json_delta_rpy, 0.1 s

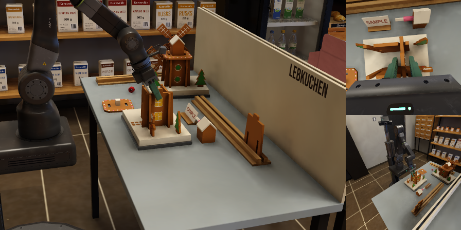R 467 -79 162, 44 0 -90, -1 -100 0, 27. Base. Camera -9 -1570 775, 31 86 -40, 95 -32 4

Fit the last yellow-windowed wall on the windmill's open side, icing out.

{"arm": {"position": {"x": -4.5, "y": -0.7, "z": 13.5}}}
